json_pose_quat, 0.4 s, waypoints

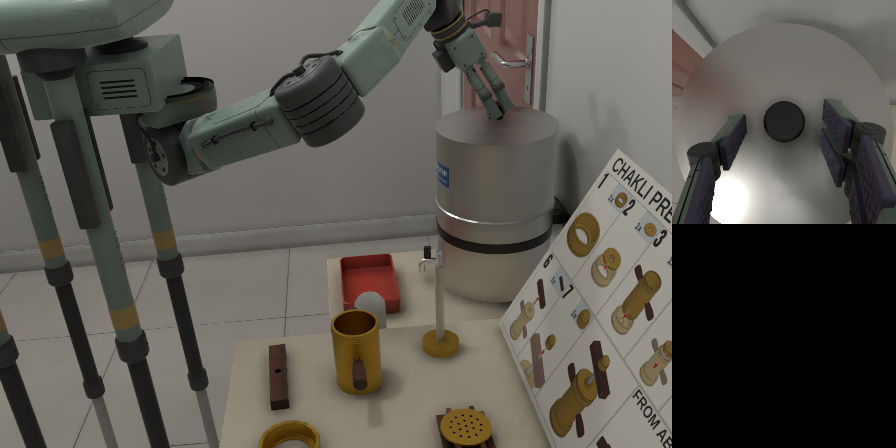R 769 105 369, 48 9 -87, 19 -98 0, 62. Base. Camera 542 -1100 744, -6 89 -45, 100 2 -8
{"arm": {"position": [0.769, 0.105, 0.369], "rotation": [0.024, -0.963, -0.092, -0.252], "gripper": 0.062}, "base": [0.000, 0.000, 0.000]}

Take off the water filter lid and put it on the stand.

{"arm": {"position": [0.773, 0.105, 0.362], "rotation": [0.024, -0.963, -0.092, -0.253]}}
